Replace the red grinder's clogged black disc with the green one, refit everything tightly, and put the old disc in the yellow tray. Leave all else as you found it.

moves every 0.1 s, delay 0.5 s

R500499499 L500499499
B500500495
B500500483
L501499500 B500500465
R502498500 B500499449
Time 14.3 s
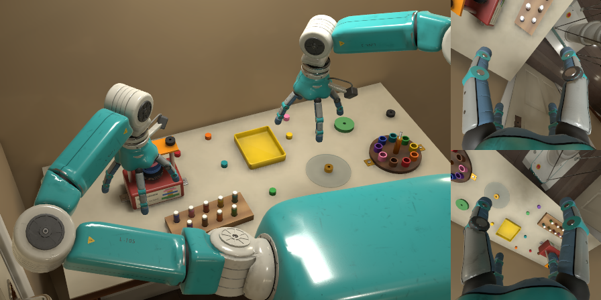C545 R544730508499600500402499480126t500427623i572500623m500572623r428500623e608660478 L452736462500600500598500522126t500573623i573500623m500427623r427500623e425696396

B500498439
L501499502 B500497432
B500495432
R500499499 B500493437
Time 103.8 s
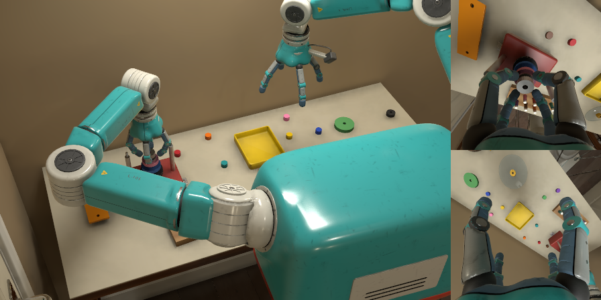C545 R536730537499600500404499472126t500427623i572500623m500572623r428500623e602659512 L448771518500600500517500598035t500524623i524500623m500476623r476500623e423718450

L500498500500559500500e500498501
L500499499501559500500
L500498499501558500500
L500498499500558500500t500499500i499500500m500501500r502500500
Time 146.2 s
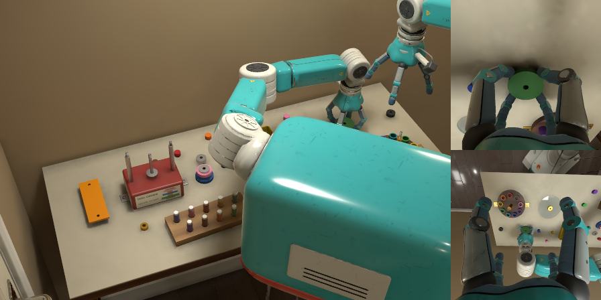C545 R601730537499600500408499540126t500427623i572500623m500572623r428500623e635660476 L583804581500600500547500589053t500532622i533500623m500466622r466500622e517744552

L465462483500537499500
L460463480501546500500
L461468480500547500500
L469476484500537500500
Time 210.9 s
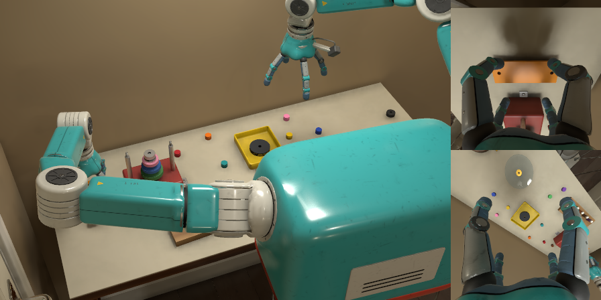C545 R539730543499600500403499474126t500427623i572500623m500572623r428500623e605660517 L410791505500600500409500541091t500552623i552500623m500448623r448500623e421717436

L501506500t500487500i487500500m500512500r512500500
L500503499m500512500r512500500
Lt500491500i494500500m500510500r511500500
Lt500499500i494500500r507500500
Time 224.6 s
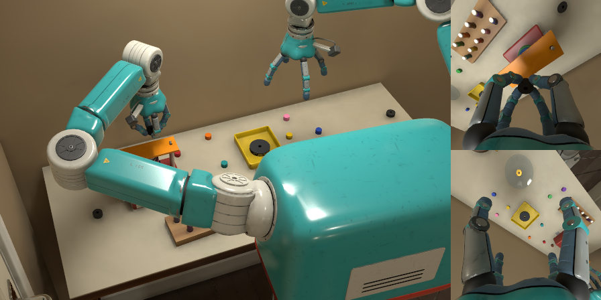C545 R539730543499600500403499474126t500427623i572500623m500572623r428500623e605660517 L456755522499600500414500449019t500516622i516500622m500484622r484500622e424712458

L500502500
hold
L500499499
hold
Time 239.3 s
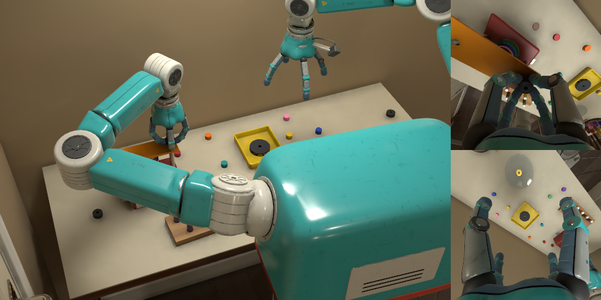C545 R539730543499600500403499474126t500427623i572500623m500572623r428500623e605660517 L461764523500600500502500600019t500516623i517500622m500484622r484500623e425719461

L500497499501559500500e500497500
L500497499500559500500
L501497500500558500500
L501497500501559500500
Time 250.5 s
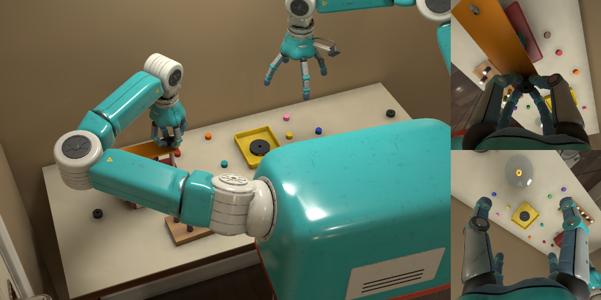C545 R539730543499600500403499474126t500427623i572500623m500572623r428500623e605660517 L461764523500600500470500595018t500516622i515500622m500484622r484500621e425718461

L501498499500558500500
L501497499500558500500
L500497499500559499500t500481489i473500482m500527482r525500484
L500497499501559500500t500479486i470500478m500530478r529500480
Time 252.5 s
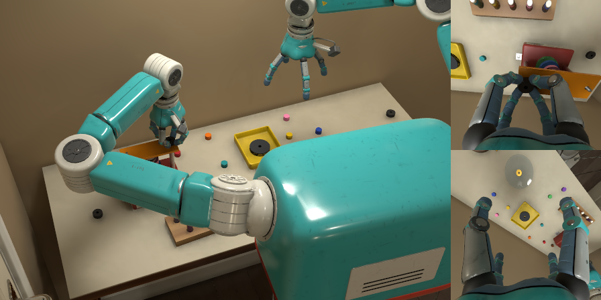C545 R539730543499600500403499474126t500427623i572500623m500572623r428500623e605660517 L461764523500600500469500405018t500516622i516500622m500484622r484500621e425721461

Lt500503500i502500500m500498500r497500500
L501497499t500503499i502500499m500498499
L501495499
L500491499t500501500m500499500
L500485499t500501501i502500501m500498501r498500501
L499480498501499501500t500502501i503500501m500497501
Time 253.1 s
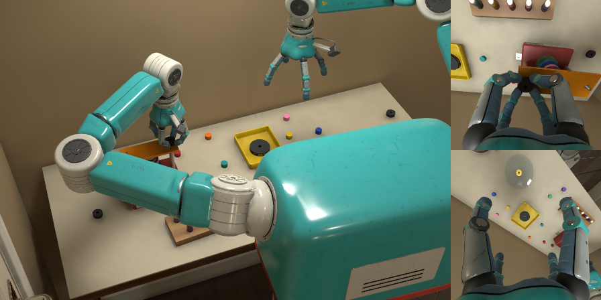C545 R539730543499600500403499474126t500427623i572500623m500572623r428500623e605660517 L461764523500600500468500405023t500518623i519500623m500482623r482500622e425721461

L493480495501489501500r497500501
L484481490500476500500
L474487484499461499500
L466493479500449500500m500499500
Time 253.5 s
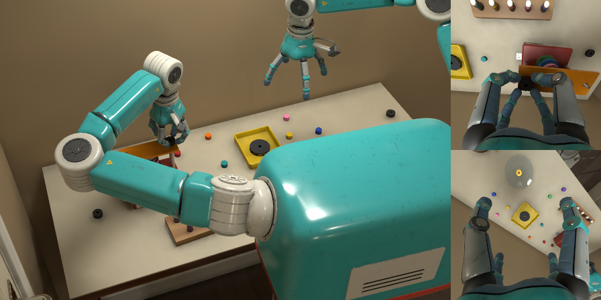C545 R539730543499600500403499474126t500427623i572500623m500572623r428500623e605660517 L461761523500600500467500406027t500521622i520500622m500480622r480500622e425719461

L462498477500443500500r499500500
L462502478500443500500
L462507479500443500500
L463512479500443500500
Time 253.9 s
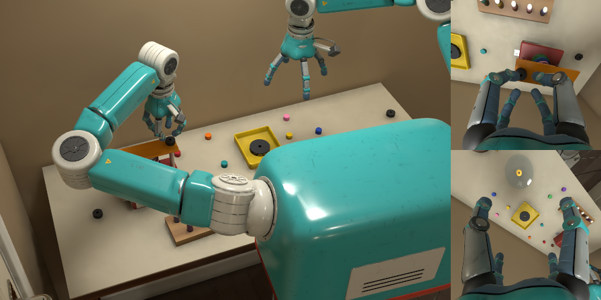C545 R539730543499600500403499474126t500427623i572500623m500572623r428500623e605660517 L456753520500600500491500400031t500523623i523500623m500478623r478500623e423715455

L465516479500442500500
L467520480499442500500
L469525482499442500500
L473529484500443500500
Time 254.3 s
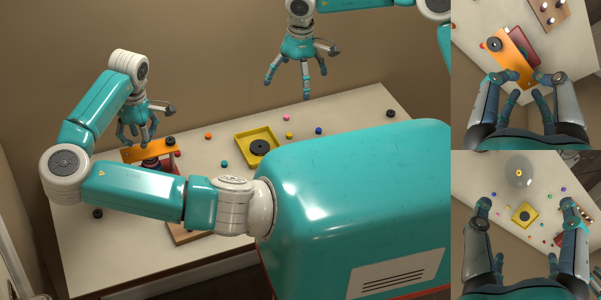C545 R539730543499600500403499474126t500427623i572500623m500572623r428500623e605660517 L438755509500600500576500435032t500523623i523500623m500477623r477500623e422709439

L477533486500443500500
L482536489500443500500
L487538492500442500500
L492537495500444500500e498508504
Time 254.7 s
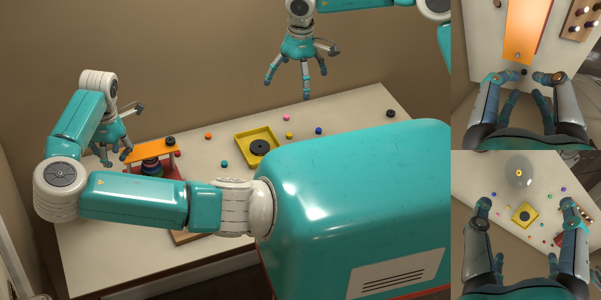C545 R539730543499600500403499474126t500427623i572500623m500572623r428500623e605660517 L425762502500600500600500506032t500523623i523500623m500477623r477500623e423706429

L496529497500451500500
L498520499500462500500t500503500i503500500m500497500r497500500
L500513499500478500500
L501507500r498500500
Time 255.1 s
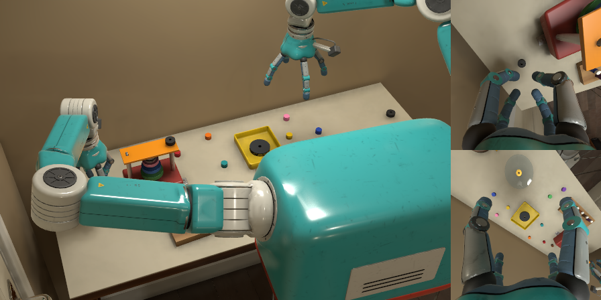C545 R539730543499600500403499474126t500427623i572500623m500572623r428500623e605660517 L415778496500600500561500579032t500523623i523500623m500477623r477500623e423708426

L501504500
L500502499500500500500
hold
hold
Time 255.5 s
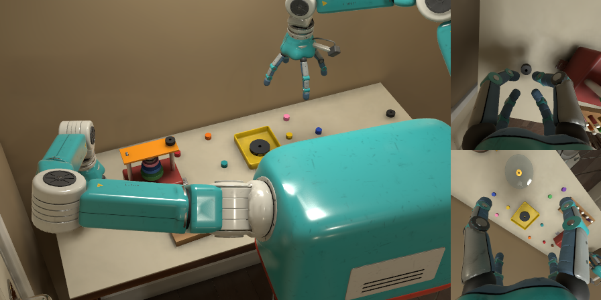C545 R539730543499600500403499474126t500427623i572500623m500572623r428500623e605660517 L413790495500600500498500600036t500525623i524500623m500475623r475500623e422711428

hold
L500506500
L500513500
L501519499
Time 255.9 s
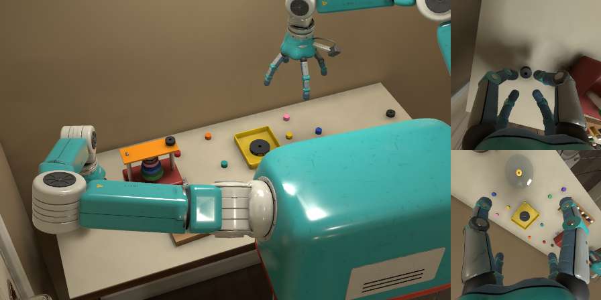C545 R539730543499600500403499474126t500427623i572500623m500572623r428500623e605660517 L413792495500600500497500600038t500526623i526500623m500474623r475500623e422711428

L500520499
L500516500
L500510500t500496500i496500500m500503500r504500500
L500505499t500490500i495500500m500510500r505500500
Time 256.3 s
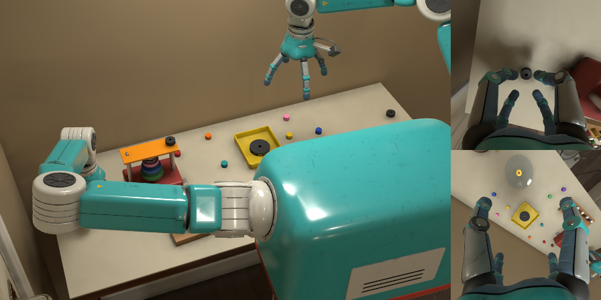C545 R539730543499600500403499474126t500427623i572500623m500572623r428500623e605660517 L413795495500600500497500600038t500526623i526500623m500474623r475500623e421713429

L501502499t500496500i495500500
Lt500495500i495500500m500505500r505500500
Lt500497500i495500500m500504500r505500500
Lt500498500i497500500m500501500r503500500
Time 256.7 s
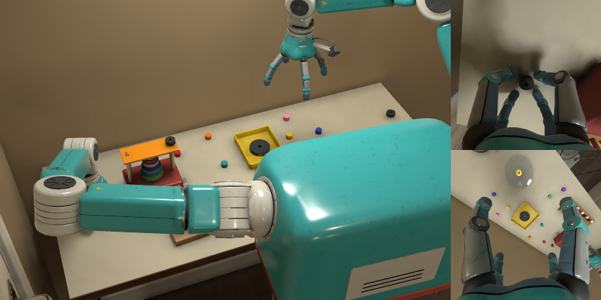C545 R539730543499600500403499474126t500427623i572500623m500572623r428500623e605660517 L413802495500600500497500600037t500525623i525500623m500474623r475500623e421717430

Lt500495497i492500496m500510496r508500496
Lt500489494i485500491m500518490r516500491
L500496500t500485492i480500488m500523486r521500488
L500491500500499500500t500489494i485500492m500519489r516500491
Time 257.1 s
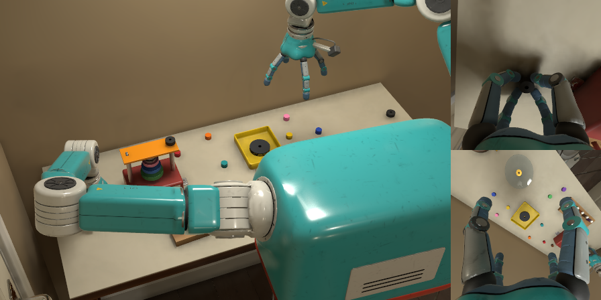C545 R539730543499600500403499474126t500427623i572500623m500572623r428500623e605660517 L413803495500600500497500600023t500518623i519500623m500482623r480500623e421717431

L500484499500494500500t500491496i489500495m500515493r513500494
L500477500500486501500
L502466501499470500500
L504458502499455500500
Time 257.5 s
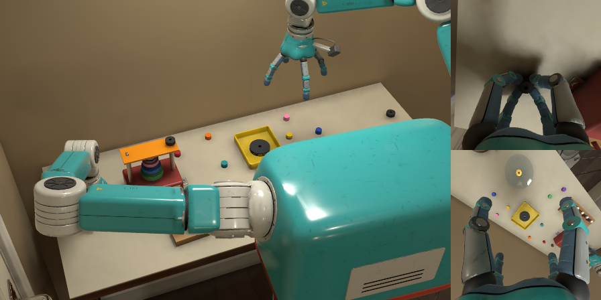C545 R539730543499600500403499474126t500427623i572500623m500572623r428500623e605660517 L413803495500600500497500600019t500517622i515500621m500484622r483500622e421717431

L506454504499446500500t500490495i488500494m500516491r514500493
L510454507500443500500t500489494i486500493m500518490r516500492
L514455510500442500500t500487493i484500491m500520488r518500490
L517457512499442500500i483500491m500521488r519500490
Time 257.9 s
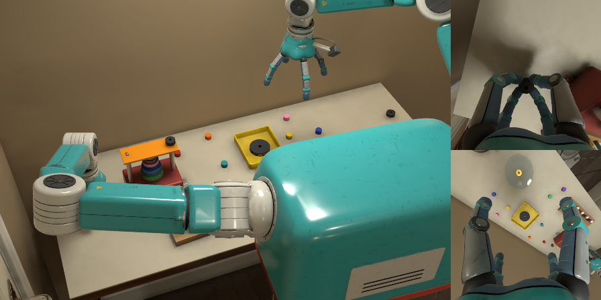C545 R539730543499600500403499474126t500427623i572500623m500572623r428500623e605660517 L413793496500600500473500596019t500517622i516500622m500484622r483500622e421712429

L522461516499442500500t500487493
L525467520500442500500
L527475521500442500500
L527483521499444500500e499504525
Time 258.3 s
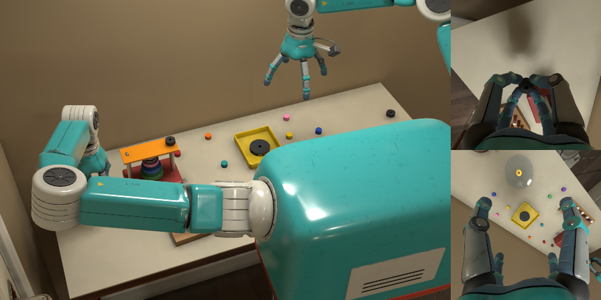C545 R539730543499600500403499474126t500427623i572500623m500572623r428500623e605660517 L418774499500600500411499546019t500516622i516500622m500484622r483500622e423706428

L522493517500455500500
L515500511500468500500
L508505504500483499500
L502505501t500491495i490500495m500515492r512500494
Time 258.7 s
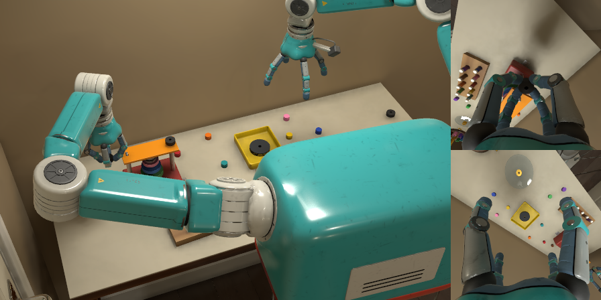C545 R539730543499600500403499474126t500427623i572500623m500572623r428500623e605660517 L428760507500600500408500462019t500516622i516500621m500484622r483500622e422708435

L500504499
L500502499
hold
hold
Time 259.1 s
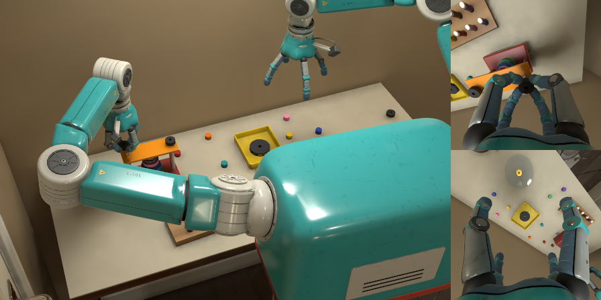C545 R539730543499600500403499474126t500427623i572500623m500572623r428500623e605660517 L435759513500600500437500422019t500516622i516500621m500484622r483500622e422709442

hold
L500500500500499501500
L500502500
L501503499500499500500
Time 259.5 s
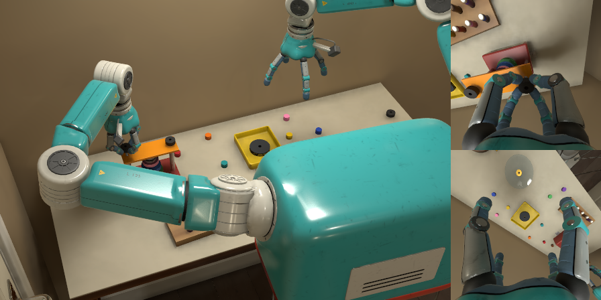C545 R539730543499600500403499474126t500427623i572500623m500572623r428500623e605660517 L435761513500600500437500422019t500517622i516500622m500484622r483500622e422710441

L501503499
L500503499
L500504499
L500503499
hold
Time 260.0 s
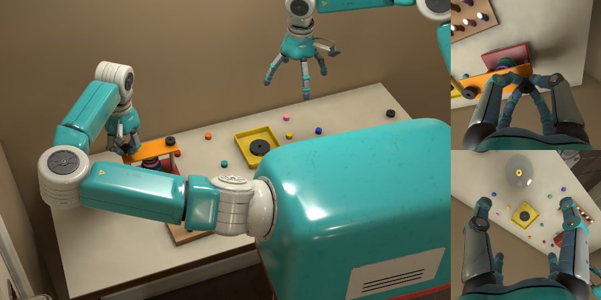C545 R539730543499600500403499474126t500427623i572500623m500572623r428500623e605660517 L435762513500600500438500421019t500517622i516500622m500484622r483500622e422710442

Lt500489495i488500494m500518490r514500493
Lt500488494i485500493m500520489r516500492
Lt500486493i483500492m500522487r518500490
L500500499500513500500
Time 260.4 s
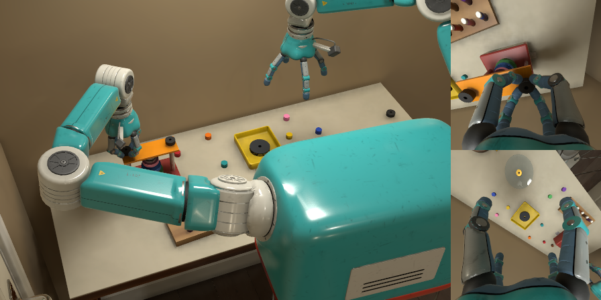C545 R539730543499600500403499474126t500427623i572500623m500572623r428500623e605659517 L435764513500600500438500421019t500517622i516500622m500484622r483500622e422710442

L500500500500535500500
L500500500500552500500i484500491
L500500500500558500500
L500500500501558500500
L500500500501559500500
L500500500500559500500
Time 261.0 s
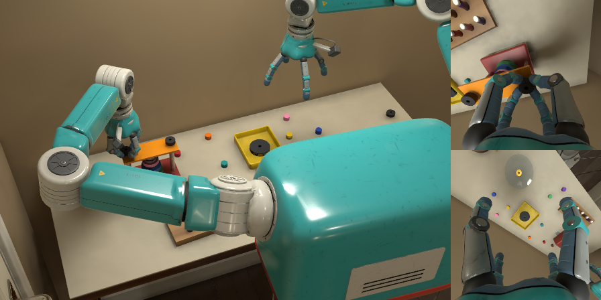C545 R539730543499600500403499474126t500427623i572500623m500572623r428500623e605660517 L435764513500600500422500437019t500516622i516500622m500484622r483500622e422711442

L500500500500559500500
L500500500500558500500
L500500500501558500500
L500500500501558500500e500500499
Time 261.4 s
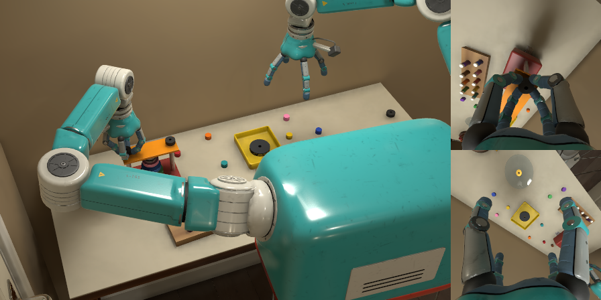C545 R539730543499600500403499474126t500427623i572500623m500572623r428500623e605660517 L435764513500600500402500518019t500516622i516500622m500484622r483500622e422712441

L501500500500559500500
L501500500500559500500
L501500500500559500500
L501500500500559500500
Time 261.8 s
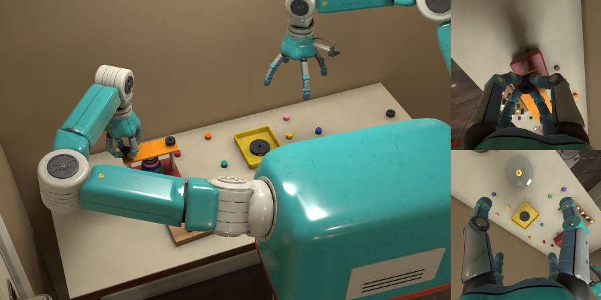C545 R539730543499600500403499474126t500427623i572500623m500572623r428500623e605660517 L435764513500600500450500586018t500516622i516500622m500484622r483500622e421713441

L501500500500559500500
L501500500500559500500e500498499
L501500499500559499500
L501499499500559499500
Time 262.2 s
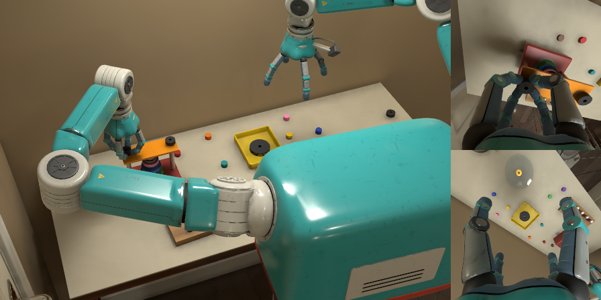C545 R539730543499600500403499474126t500427623i572500623m500572623r428500623e605659517 L435764513500600500533500595018t500516622i516500622m500484622r483500622e421713442

L500500499500559500500
L500500499501558500500
L500500499501558500500
L500500499500558500500
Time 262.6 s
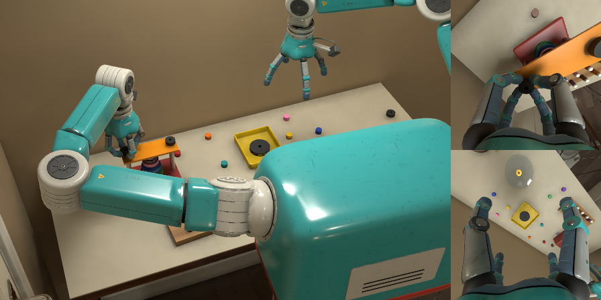C545 R539730543499600500403499474126t500427623i572500623m500572623r428500623e605659517 L435764513500600500593500536018t500516622i516500622m500484622r483500622e421713442

L500500499500558500500
L500500499500558500500t500493496i492500496m500512494r509500496
L500500499500558500500t500501500i499500500m500501500r501500500
L500500499500532500500t500502500i501500500m500499500r499500500
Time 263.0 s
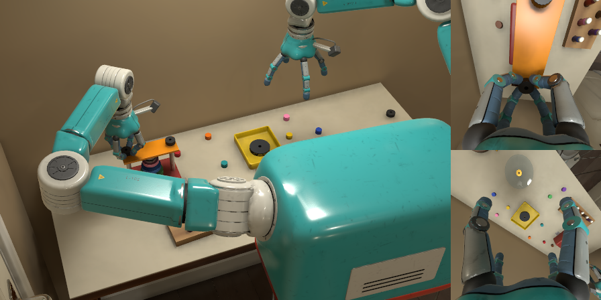C545 R539730543499600500403499474126t500427623i572500623m500572623r428500623e605659517 L435764513500600501588500452018t500516622i516500622m500484622r483500622e421714441

L500500499500486500500t500503500i502500500m500498500r498500500
L500500499500454500500i503500500m500497500r497500500
L500499499500443500500t500502500e501495501
L500498499500441500500t500501500
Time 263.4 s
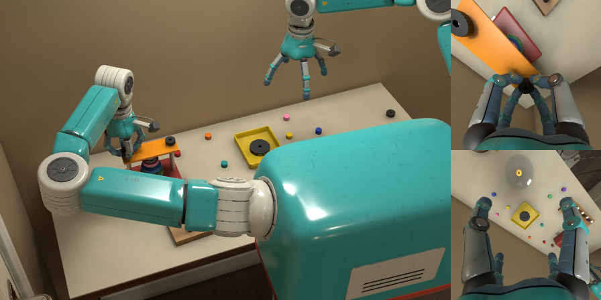C545 R539730543499600500403499474126t500427623i572500623m500572623r428500623e605659517 L435764513500600500521500402020t500517622i516500622m500484622r483500622e421715442

L500498500500442500500t500501500i502500500m500497500
L500498500500442500500t500502501i503500501r498500501
L500499499500441500500
L500499499500441500500t500502501m500498501
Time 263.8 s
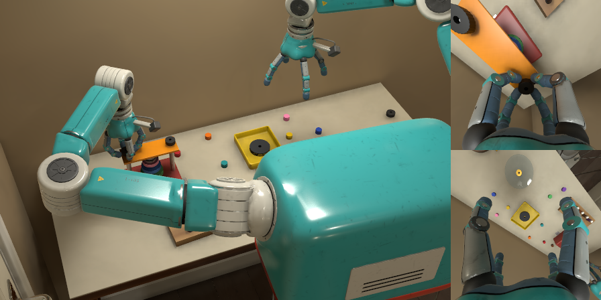C545 R539730543499600500403499474126t500427623i572500623m500572623r428500623e605660517 L435764513500600500563500423026t500520622i519500622m500481623r480500622e421714442

L500498499499442500500
L500498500500442500500i501500500r499500500
L501499500500442500500
L501499499500441500500
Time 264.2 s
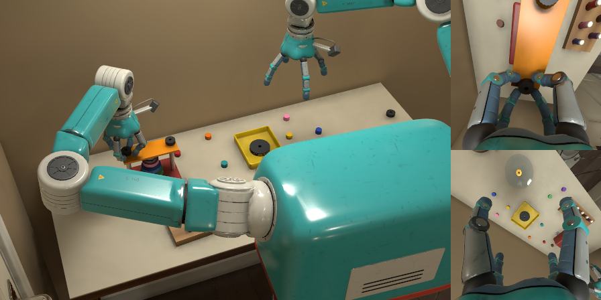C545 R539730543499600500403499474126t500427623i572500623m500572623r428500623e605660517 L435764513500600500600500498030t500522623i522500623m500478623r478500623e421713441

L500498499500441500500
L500498499500442500500
L500499499500442500500e500497499
L500499499500441500500
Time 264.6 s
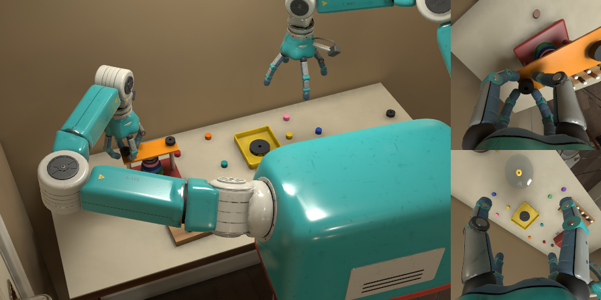C545 R539730543499600500403499474126t500427623i572500623m500572623r428500623e605660517 L435764513500600500566500575033t500523623i523500623m500477624r477500623e421713442

L500499499500442500500
L501499499499442500500
L501499500499441500500
L500499500500441500500
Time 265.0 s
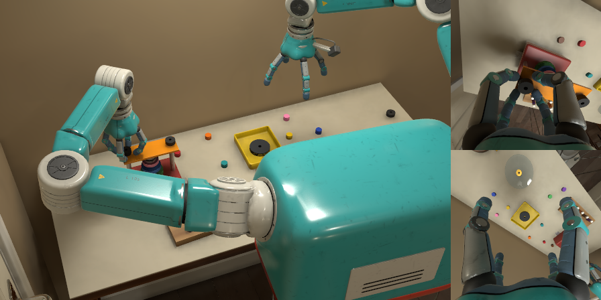C545 R539730543499600500403499474126t500427623i572500623m500572623r428500623e605660517 L435764513500600500485500599033t500523623i523500623m500477624r477500623e421713441

L500498499500442500500
L500498499500442500500
L500499499500442500500e501495500
L500499500500442500500t500495500i495500500m500506500r505500500
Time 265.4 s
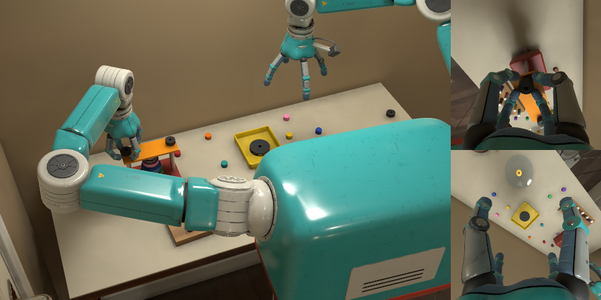C545 R539730543499600500403499474126t500427623i572500623m500572623r428500623e605659517 L435764513500600500415500552033t500523623i523500623m500477624r477500623e421712442

L500498499500442500500
L501499499500455500500t500495500m500506499
L501499499500477500500t500499500m500503499r502500500
Lt500494498i492500497m500509496r508500497
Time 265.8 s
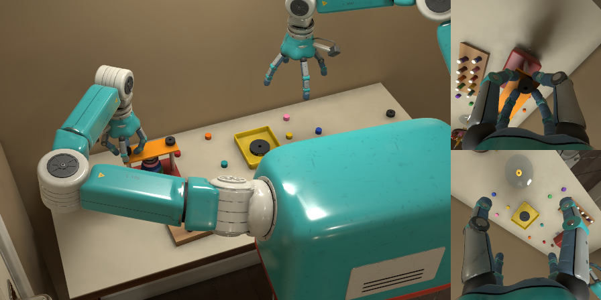C545 R539730543499600500403499474126t500427623i572500623m500572623r428500623e605660517 L435764513500600500405500469033t500523623i523500623m500477624r477500623e422711441

Lt500488494i484500492m500517492r516500492
Lt500484491i478500487m500522487r522500487
L500498499500513500500i480500488m500521488r520500488
L500498499500536500500r519500489
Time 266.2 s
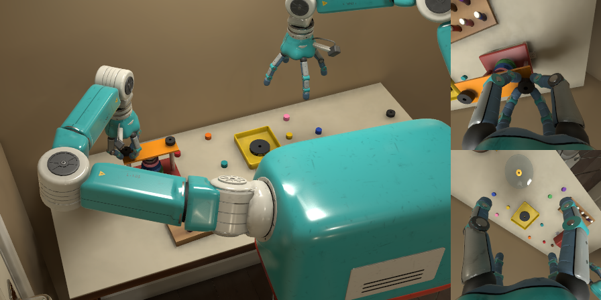C545 R539730543499600500403499474126t500427623i572500623m500572623r428500623e605660517 L435764513500600500442500419023t500519623i519500623m500482623r481500623e422711441

L500498499500553500500i481500489
L500498499500558500500
L500498499500558500500
L500498499501558500500
